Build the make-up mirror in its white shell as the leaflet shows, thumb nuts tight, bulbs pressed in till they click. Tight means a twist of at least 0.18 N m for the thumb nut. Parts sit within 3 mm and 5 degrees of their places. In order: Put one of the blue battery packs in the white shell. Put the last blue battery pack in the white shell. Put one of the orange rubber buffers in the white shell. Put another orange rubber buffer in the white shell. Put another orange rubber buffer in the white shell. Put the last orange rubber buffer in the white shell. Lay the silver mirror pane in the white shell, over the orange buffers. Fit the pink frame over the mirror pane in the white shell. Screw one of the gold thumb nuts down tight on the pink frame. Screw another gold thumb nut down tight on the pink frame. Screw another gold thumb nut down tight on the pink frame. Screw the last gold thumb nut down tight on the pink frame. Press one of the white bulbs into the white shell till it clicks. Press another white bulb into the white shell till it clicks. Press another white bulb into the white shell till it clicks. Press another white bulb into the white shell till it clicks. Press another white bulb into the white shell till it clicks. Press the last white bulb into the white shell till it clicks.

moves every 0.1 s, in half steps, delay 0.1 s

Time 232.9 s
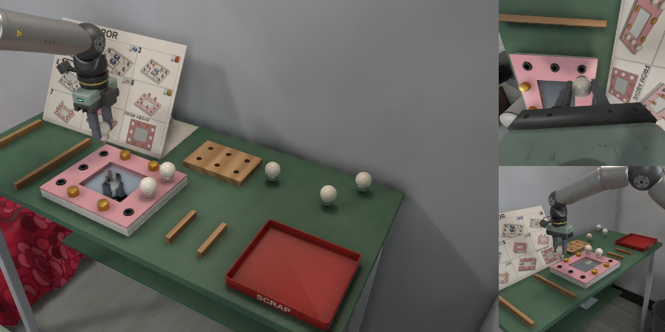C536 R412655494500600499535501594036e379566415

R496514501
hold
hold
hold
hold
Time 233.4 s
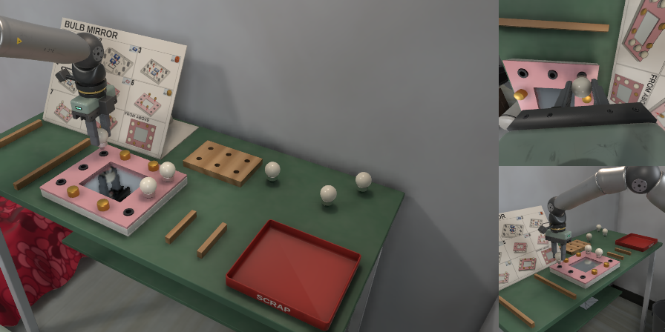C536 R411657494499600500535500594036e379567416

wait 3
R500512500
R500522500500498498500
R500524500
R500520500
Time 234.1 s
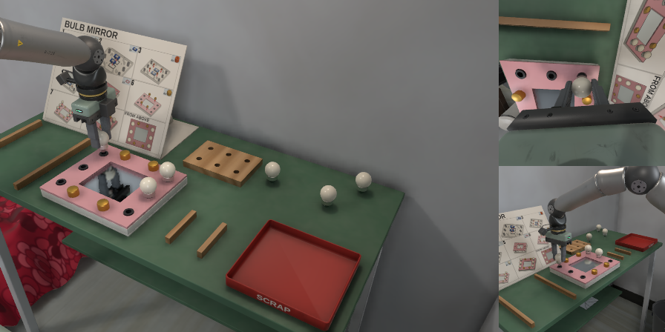C536 R411660494500600500534500594036e378568417

R500520500
R500518500
R500510500
hold
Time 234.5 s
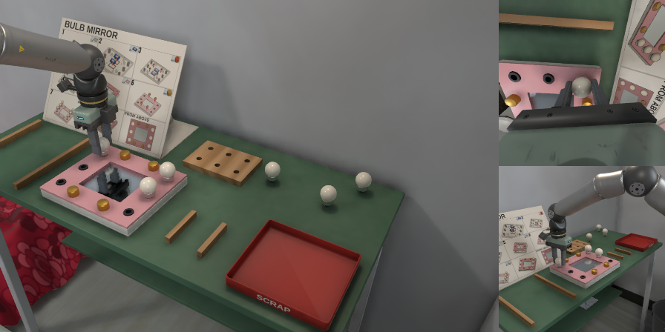C536 R411664494500600500534500594036e378569417

hold
R500500500500500500500
hold
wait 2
R500500502500500500514
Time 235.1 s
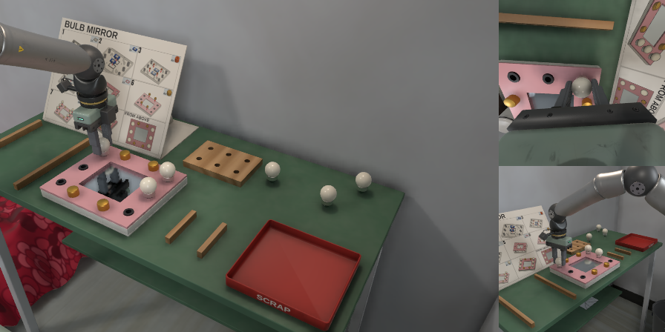C536 R411664494501600501534499594036e378569417

R500500502500500500510
hold
hold
R500490498
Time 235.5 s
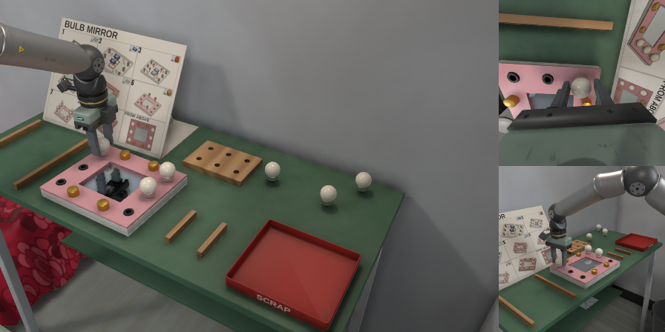C536 R411664494501600501534499594046e378569417

R500466498498500502500
R515446497498498500507
R553446493500490498500
R590462489501482496500
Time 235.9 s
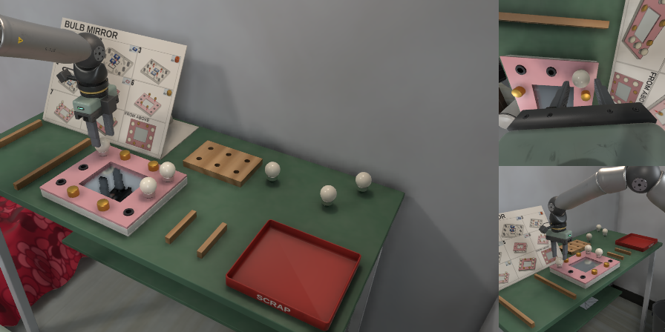C536 R416654493501600500531499595053e381565415

R616482484501478494500
R625498482501478494500
R631502481501478494500
R631502483501476494500
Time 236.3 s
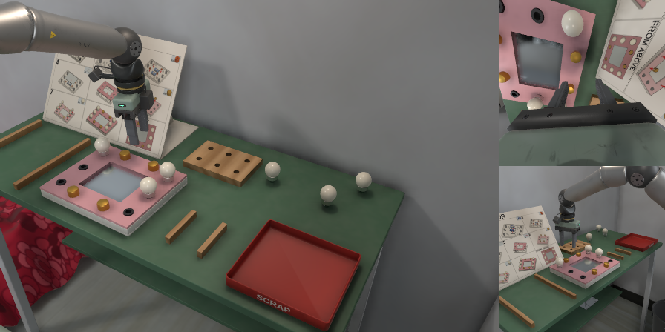C536 R444652490505600502514497599053e395564416

R629502483499476494500e563518512
R629502481499478494500
R627502482499478494500
R629502481500478492500
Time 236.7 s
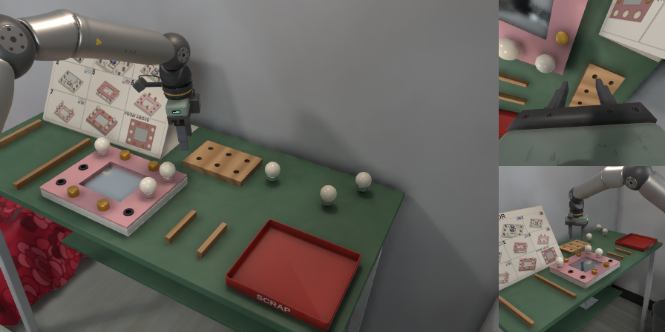C536 R473652486509600503496498600053e411569418

R629504483502478492500
R629502483501476494500
R631502481499476494500
R623504482499478494500
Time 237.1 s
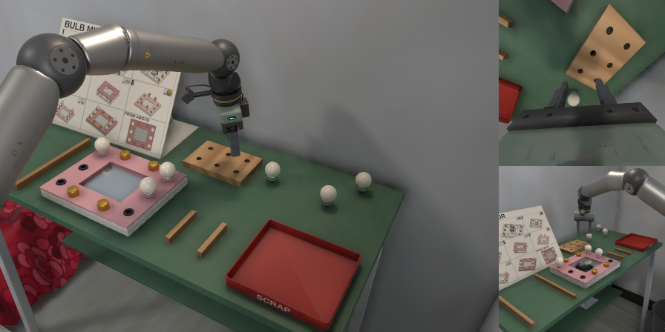C536 R502653482513599504478499597053e430577418

R606506484499482494500
R580508489499486494500
R538506496
R508500500
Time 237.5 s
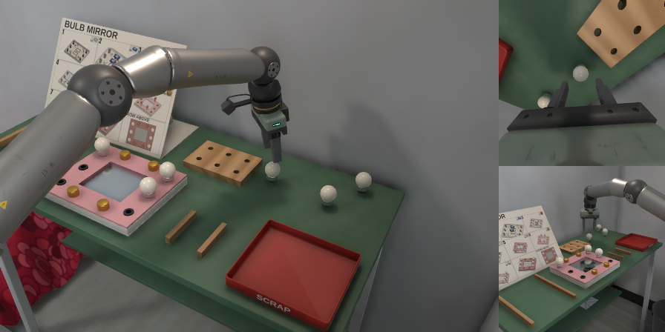C536 R519654479516599505468500595053e443586416

hold
hold
hold
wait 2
R500532500
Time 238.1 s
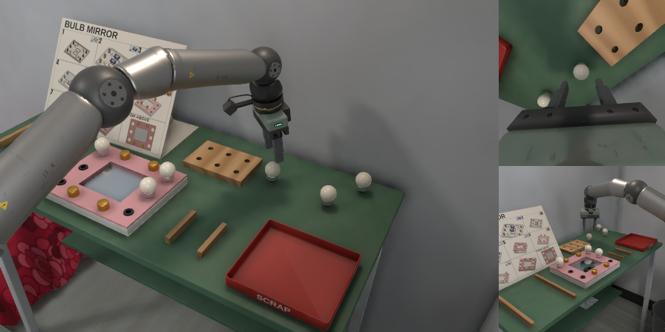C536 R519654480516598505468500595053e443586416

R502562500
R500566500
R500550498
R500530500
